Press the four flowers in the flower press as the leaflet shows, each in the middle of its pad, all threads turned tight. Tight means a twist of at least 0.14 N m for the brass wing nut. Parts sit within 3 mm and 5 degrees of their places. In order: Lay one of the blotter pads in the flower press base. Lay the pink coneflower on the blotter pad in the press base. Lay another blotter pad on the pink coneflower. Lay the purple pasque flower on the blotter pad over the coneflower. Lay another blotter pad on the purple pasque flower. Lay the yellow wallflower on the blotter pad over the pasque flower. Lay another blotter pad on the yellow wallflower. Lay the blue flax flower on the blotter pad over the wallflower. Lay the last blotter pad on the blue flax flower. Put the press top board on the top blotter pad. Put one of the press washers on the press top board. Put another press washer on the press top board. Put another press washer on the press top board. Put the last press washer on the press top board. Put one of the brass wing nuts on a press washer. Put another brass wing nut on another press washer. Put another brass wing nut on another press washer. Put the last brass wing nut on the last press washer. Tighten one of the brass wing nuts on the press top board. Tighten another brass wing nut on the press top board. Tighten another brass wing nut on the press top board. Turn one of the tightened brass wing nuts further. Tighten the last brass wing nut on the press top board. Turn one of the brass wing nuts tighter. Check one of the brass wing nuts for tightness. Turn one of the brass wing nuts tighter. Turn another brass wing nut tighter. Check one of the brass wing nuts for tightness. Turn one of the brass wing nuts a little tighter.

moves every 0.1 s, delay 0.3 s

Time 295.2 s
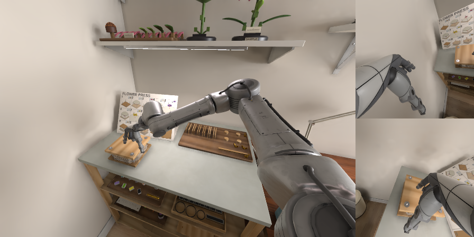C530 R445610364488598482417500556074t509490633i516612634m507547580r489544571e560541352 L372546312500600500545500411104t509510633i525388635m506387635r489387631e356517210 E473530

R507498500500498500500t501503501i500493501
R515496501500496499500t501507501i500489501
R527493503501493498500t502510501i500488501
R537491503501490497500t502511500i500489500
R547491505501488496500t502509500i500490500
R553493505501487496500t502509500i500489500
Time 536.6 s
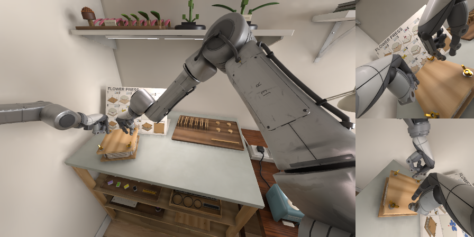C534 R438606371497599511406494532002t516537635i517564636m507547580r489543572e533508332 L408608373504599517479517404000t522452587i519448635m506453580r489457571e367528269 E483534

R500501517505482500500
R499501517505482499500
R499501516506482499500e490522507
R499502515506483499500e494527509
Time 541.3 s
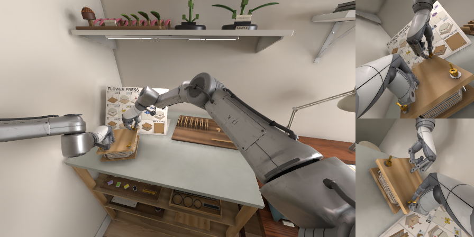C534 R435617393486595527411500455003t516536635i517564636m507547580r489543572e525540340 L415619369498593536505536407000t522452587i519448635m506453580r489457571e365538270 E483534

R500500499500508500500
L501509499
R501500500500501501500t501503499
Rt501504499
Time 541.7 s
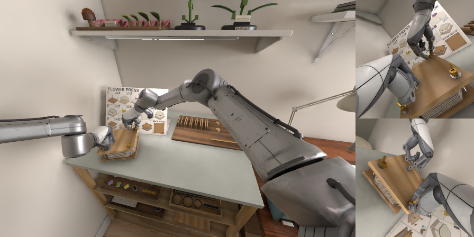C534 R434617394491595529404500471004t516535635i517564636m507547580r489543572e527537341 L415619369498593537505537407000t522452587i519448635m506453580r489457571e365538271 E483534

R501499500500500500500
hold
hold
Rt501504500
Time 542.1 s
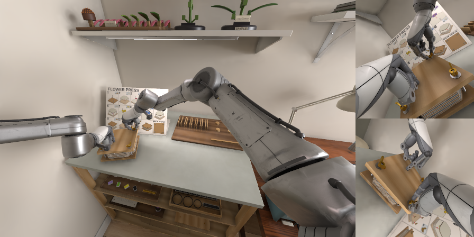C534 R434617394491595530403499474004t516536634i517564636m507547580r489543572e527537341 L414619369498593537505537407000t522452587i519448635m506453580r489457571e365539271 E483534

R500500499500501500500
R500500499500508500500
R500500499500515500500
R499500499500518500500t501505499
R498500499500518500500 Li500501500
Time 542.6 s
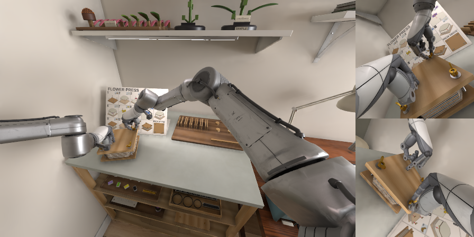C534 R434617394492595530403500474003t516536635i517564636m507547580r489543572e527536341 L414619369498593537505537407000t522452587i519448635m506453580r489457571e365539271 E483534

R499500498500519500500t501506498
R499500498500519500500
R499500498500518500500
R499500498500517500500i499500499
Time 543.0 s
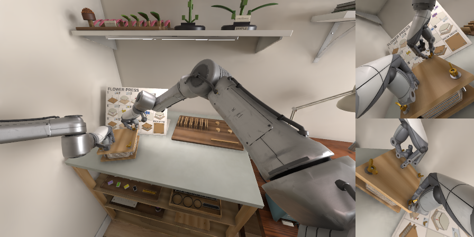C534 R434617394499595531400500497004t516535635i517564636m507547580r489543572e525530339 L414619369498593537505537407000t522452587i519448635m506453580r489457571e365539271 E483534

R499500498500511500500t502508497
Rt502509497
hold
Rt501508498i500497499r500500499 Li499499500
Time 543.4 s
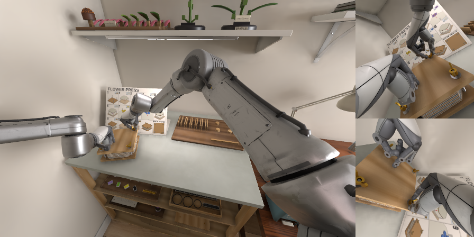C534 R434617394506595530403500522005t516534635i517565636m507547580r489543572e518522334 L414620369498593537505537407000t522452587i519449634m506453580r489457571e365539271 E483534

Rt501512497i501491497m500500497r500500497
R499499499500502500500t502519494i503484494
R499499499500506500500t502522492i503482493m500500496r500500497 Li499499500
R498499497500509500500t502522493m500500497r500500497e487498493
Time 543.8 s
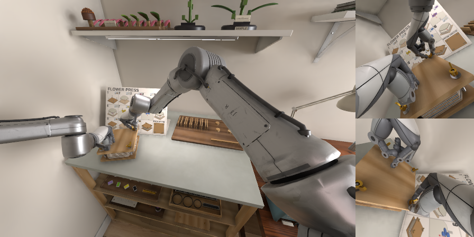C534 R434617394508595529403500526005t516534634i517565635m507547580r489543571e517522333 L414620369498593537505537407000t522453587i519449634m506453580r489457571e365539271 E483534

R498499496500511500500t502522493i502484494m500500497r500500497e489502495 Li499499500
R499499498500509500500t502522493i503484494m500500497r500500497e492504498 Le505501505
R500499498t502521493m500500497r500501497
Rt502520494i502486495m500500497r500501497
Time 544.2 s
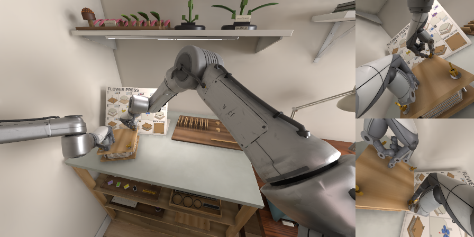C534 R434617394510595529406500533003t516535634i517562634m507547576r489544567e514520331 L414620369498593537505537407000t522453587i519450634m506453580r489457571e365539271 E483534

Rt502518495i501488496m500500497r500501497
Rt502516495i501490496m500500497r500501497
R500500497500497499500t502515496i501491497m500500497
R500500497500490499500t501513497i500493498m500501497r500501498
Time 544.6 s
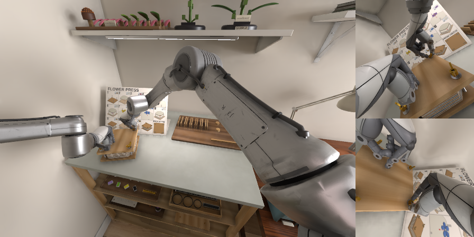C534 R434617394511595528407500538003t516535634i518561634m507548572r489544563e513521331 L414620369498593537505537407000t522453587i519450634m506453580r489457571e365537271 E483534

R501500497500485500500t501511497i500494498r500502499 Li499498501
R501500498500483500500t501509498i500496499r500501500
R501500498500482500500t500507498i500498499m500500501r500500501 Li499497501
R501501498499482500500t500505499i500499500m500499502r500499502 Li499497501
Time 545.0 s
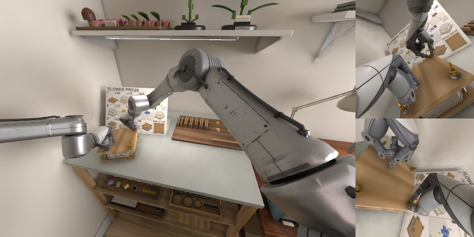C534 R434617394509595530404500528003t516535635i517562635m507548568r489546560e517523333 L415620369498593537505537407000t522453587i519450634m506453580r489457571e365538271 E483534

R502501499499482501500t500504499i500501500m500499504r500499503
R502500500499483501500m500499505r500499504
R501497501500487500500i500501500m500500505r500499504 L500502500
R501492501t500501500i499502501m500500507r500498507 L500493500
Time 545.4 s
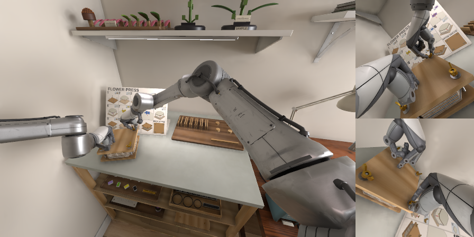C534 R434617393501595531400500503003t516536635i517561635m507548569r489546562e526532340 L415620369498593537505537407000t522453587i518448635m506453580r489457571e365538271 E483534

R501487500r500499506 L500484500
R501483498m500500505r500499505 L501476499i500500499
R502483498 L502476498i500502499
R502488498 L502479498
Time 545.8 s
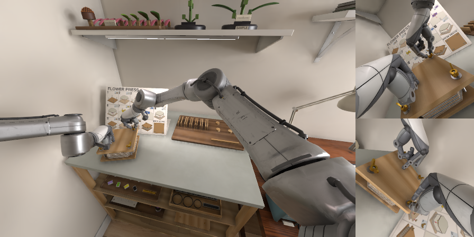C534 R435615393497595531401500488002t516538634i517564635m507547577r489544568e531538341 L415618368498593536505536407000t522452587i518446635m506453580r489457571e366536270 E483534

L501487499i501503499
R501498500
L501499500
Li500501500
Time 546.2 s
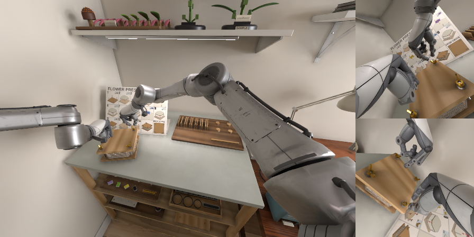C534 R435609393497595531401500488003t516537635i517564636m507547580r489543571e531534341 L415609368498593536505536407000t522452587i519448634m506453580r489457571e365530269 E483534

hold
hold
Li499499501
Rt501504499i500503501m499500502 Li499498501
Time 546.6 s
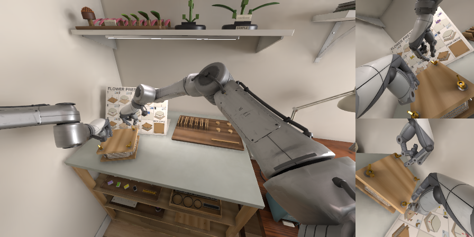C534 R435609393497595531401500488003t516537635i517564636m507547580r489543571e531534340 L415609368498593536505536407000t522452587i519450634m506453580r489457571e366529268 E483534

Rt504520496i498535500m499502521r500499511
Rt509548483i504567488m496539552r498515543
Rt512558472i510576474m496596542r494565556
Rt511548471i511555471m498613506r492610523
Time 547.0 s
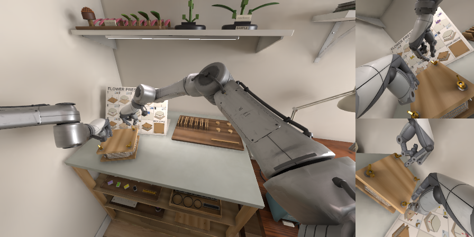C534 R435609393497595531401500488002t517539634i517567636m507547582r489543572e531534340 L415609368498593536505536407000t522452587i519449634m506453580r489457571e366529268 E483534

Rt505523483i509527479m502581478r494598490
Rt502506494i504510490m502526485
Rt500498502i500497504m501504497
Rt498491503i492469524m499473517r500487510
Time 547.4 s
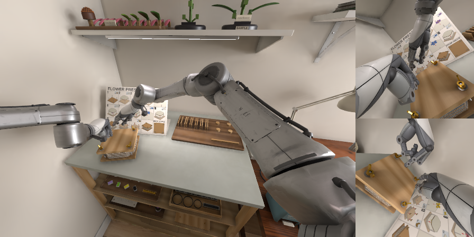C534 R435609393497595531401500488034t529598608i526648612m503649624r482627626e531534341 L415609368498593536505536407000t522452587i519449634m506453580r489457571e366529268 E483534

Rt496476497i490433532m500417514r503435523
Rt494457484i492412521m502392476r507397495
Rt495457482i498430505m503420451r508408457
Ri501463498m503467456r501452448
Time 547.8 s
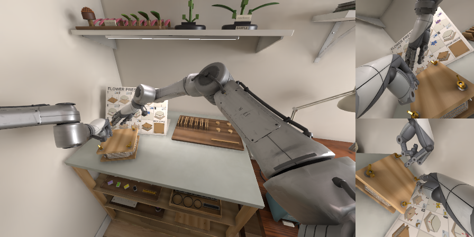C534 R435609393497595531401500488028t529597607i523636623m504647626r481647614e531534341 L415609368498593536505536407000t522452587i519449634m506453580r489457571e366529268 E483534

Rt499490490m501495483r500489466
Ri500496499m500498493r501499488
Rt500498499i500496499r501500494
R502496498499501501500t500498499i500496499
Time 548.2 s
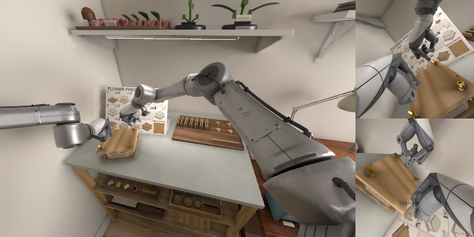C534 R435609393497595531401500488000t523551591i518558636m507548586r488543580e531534341 L415609368498593536505536407000t522452587i519449634m506453580r489457571e366529268 E483534

R502491498498502502500t500498499 L501498499500501500500
R504482496497505504500t500499498m500500499 L501496500500502501500
R506474493496508506500i500499500 L501495501500504501500
R508468487495511508500 L501495501500505500500
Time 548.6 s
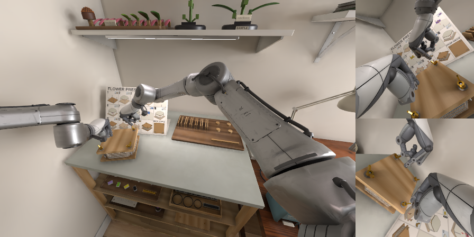C534 R435609393496595530401499489000t522548589i518553635m506547581r489543572e532533340 L415609368498593536505536407000t522452587i519449634m506453580r489457571e366529268 E483534

R508466480494512509500 L501496502500506500500
R509473472494513510500 L501498503500507500500
R509484466493513511500 L501498504500508500500
R509499462493513511500 L501499505500508500500
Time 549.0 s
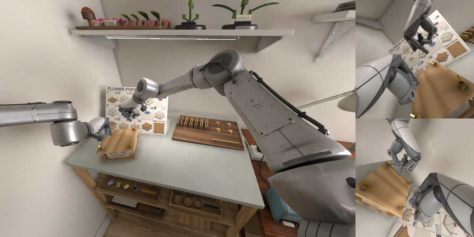C534 R436598389491596525401490502000t522548587i519552634m506547580r489543571e538525340 L415607369500593536499536407000t522452587i519449634m506453580r489457571e366528267 E483534

R507512461494513510500 L500501505500507500500
R506523463495513509500 L500503504500506500500
R504529467495512509500e498509504 L500502504501505499500
R503529475496509508500e497517507 L500501503501504499500
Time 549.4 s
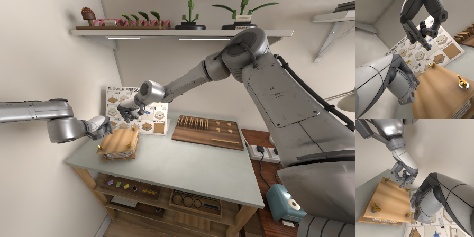C534 R439593375480596519406476523000t522548587i519552634m506547580r489543571e547514337 L415607372504594535488535407000t522452587i519449634m506453580r489457571e366526268 E483534

R502525483497507507500e496519507 L500502502500503500500
R502517489498505504500e498517506 L501501501500502500500
R501510493499503502500 L501500500
R501504496500501501500 L501500499500501500500
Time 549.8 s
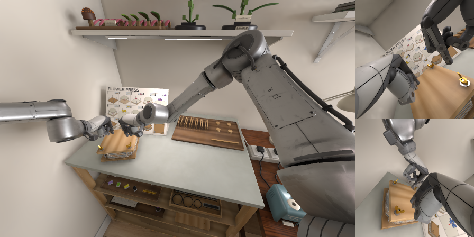C534 R440605362471594517414467539000t522548587i519552634m506547580r489543571e548515338 L414608373507593535482536408000t522452587i519449634m506453580r489457571e367525269 E483534

hold
hold
hold
hold
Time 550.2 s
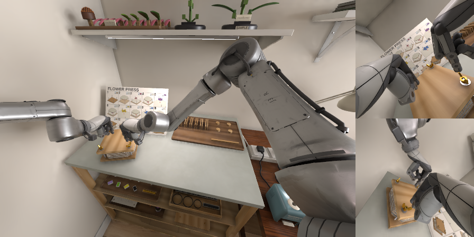C534 R440609360468593517417464543000t522548587i519552634m506547580r489543571e547519339 L414609374508593535480536409000t522452587i519449634m506453580r489457571e368525269 E483534

hold
hold
hold
R500499500
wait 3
R503505497 L502506499
R505510495500500501500 L502513500
R507510495 L502517500
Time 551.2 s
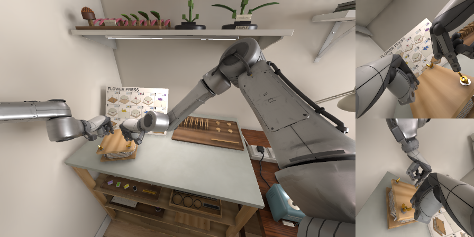C534 R440609360468593517417464543000t522548587i519552634m506547580r489543571e547519339 L414609374508593535480536409000t522452587i519449634m506453580r489457571e368524269 E483534

R507505497 L502515500
R507505496 L501514499
R506507496 L501512498
R504510497 L501511498
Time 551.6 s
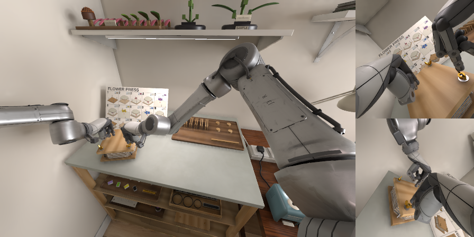C534 R441612359468593517417464543000t522548587i519552634m506547580r489543571e548522340 L414613374508593535480536409000t522452587i519449634m506453580r489457571e367529270 E483534

R502510498 L501509499
R498507496 L500507499
R494503495 L500508499
R490500496
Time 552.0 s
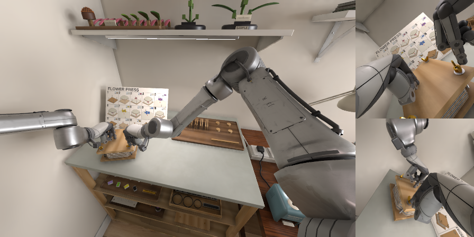C534 R443615358468593517417464543000t522548587i519552634m506547580r489543571e550524341 L415619374508593535480536409000t522452587i519449634m506453580r489457571e366535271 E483534

R488500498e486500499
R488500501i500501500 L501508500
R490499503i500501500
R494499502i499505502
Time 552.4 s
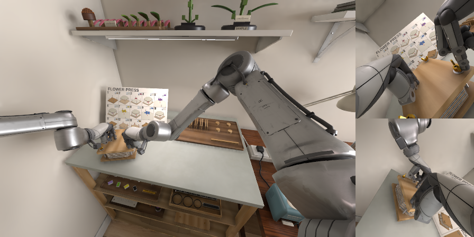C534 R440617357468593517417464543000t522548587i519551634m506547580r489543571e547526342 L414619374508593536481537409000t522452587i519448635m506453580r489457571e365536271 E483534

hold
Ri499506502
Ri500502501 Li500499500
R501500501i500502501
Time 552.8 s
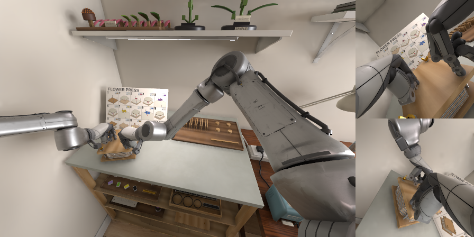C534 R436618358468593517417464543000t522548587i519547633m506547580r489543571e543526342 L414619375508593536481537409000t522452587i519449634m506453580r489457571e365536272 E483534

R500500503
R498500506i499503501 Li500501500
R498500508
R500500509i499504501
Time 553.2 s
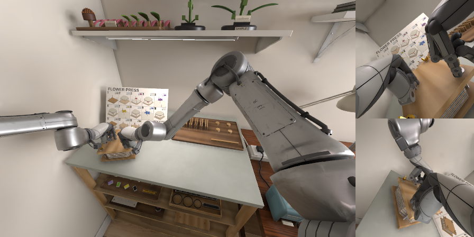C534 R436618358468593517417464543000t522548587i519551634m506547580r489543571e543527342 L414619375508593536481537409000t522452587i519448634m506453580r489457571e365536272 E483534

R503499509 Li500499500
R504499508i499504501 Li500499500
R503500505
Ri499505502 Li500499500
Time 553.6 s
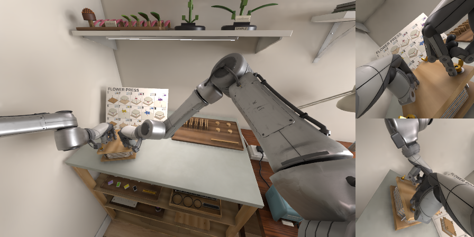C534 R435618360468593516417464543000t522548587i519551634m506547580r489543571e543528342 L414619375508593536481537409000t522452587i519449634m506453580r489457571e366536272 E483534

R500498499i499506502
R499497498 L501506499
R499492497i500501500 L501499499
R502488497i501497499 L501490499
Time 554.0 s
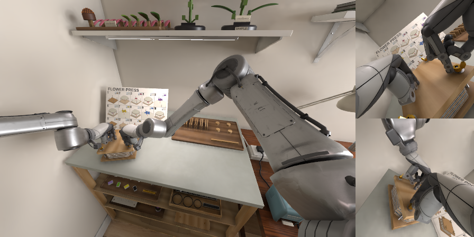C534 R436618362468593516417464543000t522547587i519551634m506547580r489543571e544529343 L414620375508593536481537409000t522453587i519450634m506453580r489457571e366536272 E483534

R506486496i501496499e503487497 L501480499
R510488495 L501474498i500499501
R510489496 L502476497i500499500
R509492498 L502482498i500498501
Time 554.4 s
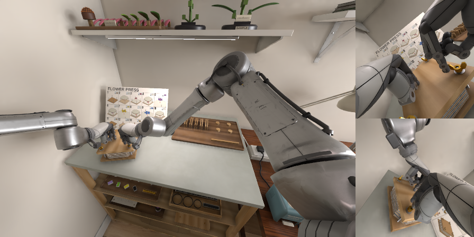C534 R436615361468593517417464543000t522548587i518554635m506547580r489543571e545526341 L415618374508593535481536409000t522453587i519451634m506453580r489457571e366534271 E483534

R506495499 L501490500i499498501
Li500499500
hold
Li500499500
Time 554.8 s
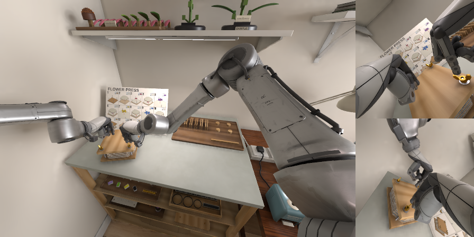C534 R439611360468593517417464543000t522548587i519552635m506547580r489543571e547522340 L414609374508593535480536409000t522453587i519450634m506453580r489457571e368526270 E483534

Li499498501
hold
hold
Lt500499508i499491503
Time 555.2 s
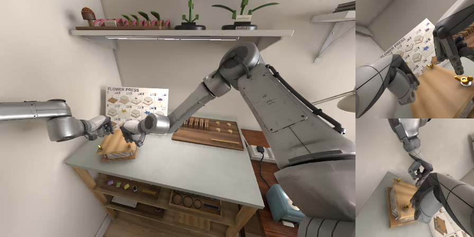C534 R440611360468593516417464543000t522548587i519552635m506547580r489543571e548521340 L414609374508593535480536409000t522453587i519451634m506453580r489457571e368525269 E483534

Lt496506529i498477505
Lt491530545i498456503
Lt488555537i499449498
Lt490550518
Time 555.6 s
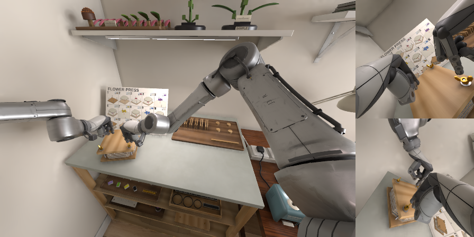C534 R440611360468593517417464543000t522548587i519552635m506547580r489543571e548521340 L414609374508593535480536409000t522452588i518447635m506453580r489457571e368525270 E483534

Lt495527503i500480496
Lt499510498
Lt500504499
Lt500500499i500502501
